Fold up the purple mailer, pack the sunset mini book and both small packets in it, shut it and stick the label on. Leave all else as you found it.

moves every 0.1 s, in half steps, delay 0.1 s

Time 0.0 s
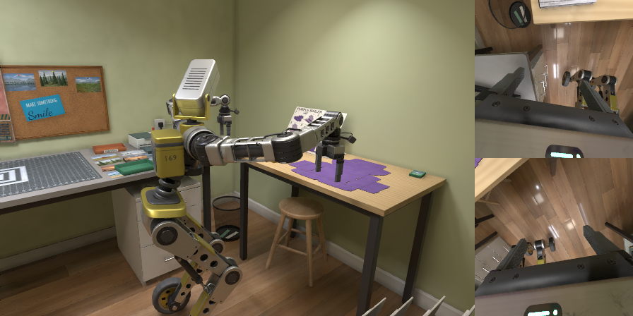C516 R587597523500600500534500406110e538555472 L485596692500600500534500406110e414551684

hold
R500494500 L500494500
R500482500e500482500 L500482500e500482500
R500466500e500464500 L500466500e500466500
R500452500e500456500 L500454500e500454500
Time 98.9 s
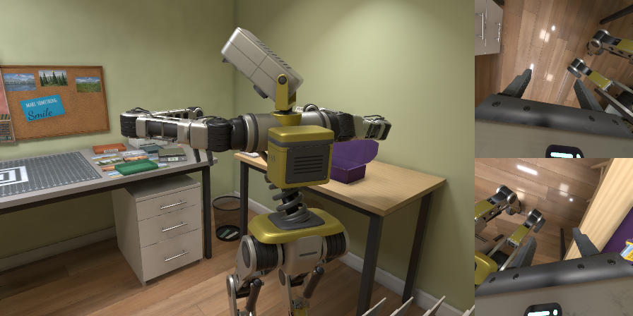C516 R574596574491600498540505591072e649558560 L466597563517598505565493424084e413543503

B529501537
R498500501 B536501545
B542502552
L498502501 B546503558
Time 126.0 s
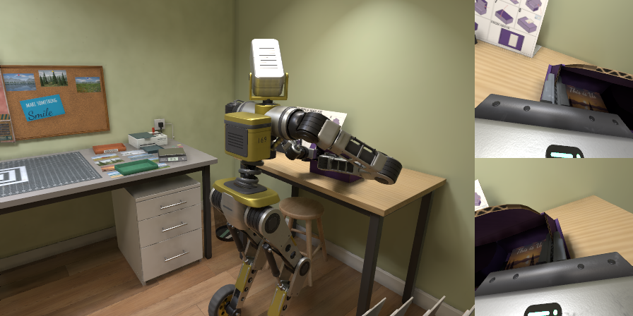C516 R641606594580518557556508418003e632583501 L611605635577518562564492423002e549553656

R501500502499500503540
R501500502498500501540
R500500500498500501540
R500502500500500500532
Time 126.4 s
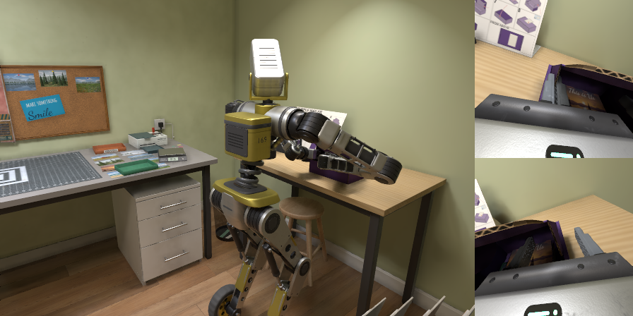C516 R642606594581519556556507417088e632583501 L611605635577517561563492423002e549553656

hold
hold
R489496493490498508500
R471490478475494521500
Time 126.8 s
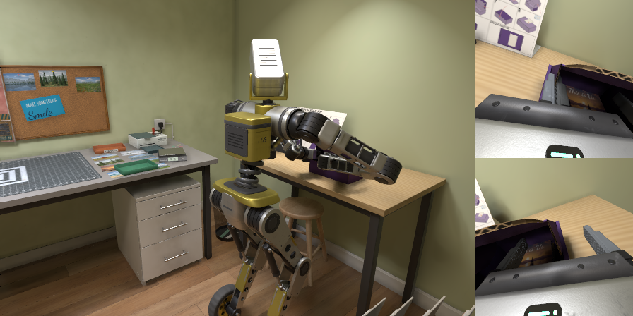C516 R641606594580520556556507417110e632583501 L611605635577517561563492423002e549553656

R471486463468492530500
R489484455472492529500
R518482447481494525500
R545480438491496524500
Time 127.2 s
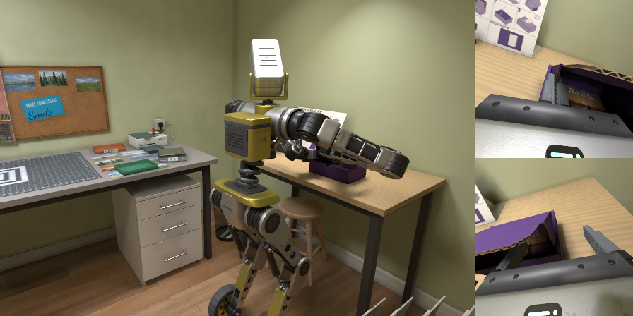C516 R638602586571546554560502420110e634576495 L611605635577517561563492423002e549553656

R559482444494494525500
R559484463493488528500
R555488488491480530500
R559494501487474532500
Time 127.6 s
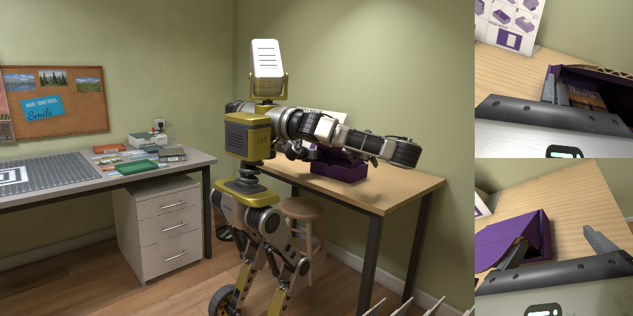C516 R647599578554561557566511426110e631562477 L612605633578518561562494422002e550553655

R561498511486470534500
R565498516486470534500
R568496519484472533500
R570496521482470535500
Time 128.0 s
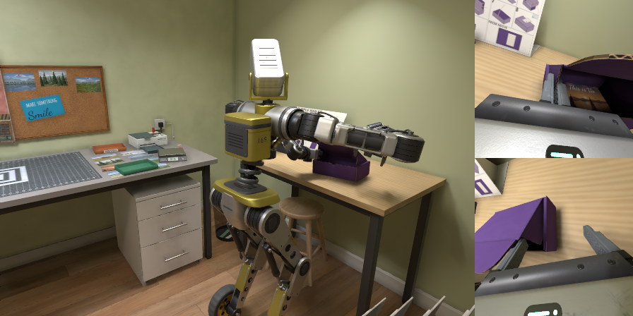C516 R655598583519576562580524446110e632556477 L613604633576519562564493423004e551553655

R570496521483468537500
R569492517488472534500
R562490515489474531500
R527502531489470529500
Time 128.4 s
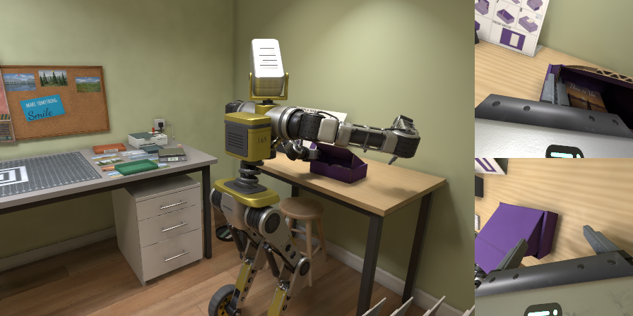C516 R667597588484582555584541464110e639557494 L611605634576519563565493424002e550553655

R520504533491474524500
R515502531492478520500
R502500537493482517500
R480502553494488513500
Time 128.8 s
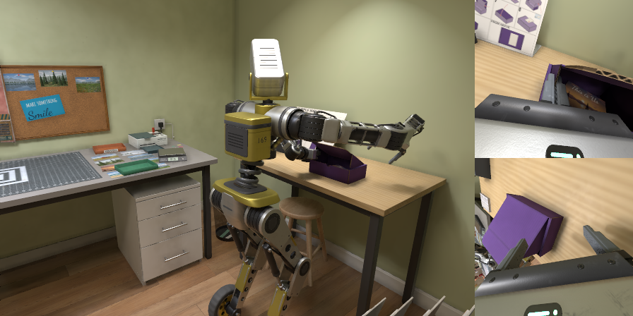C516 R671597595460580544581554477110e642557518 L611605635577518562564493423002e549553656

R461504566496492508500
R449504574
R442504579
R438504580
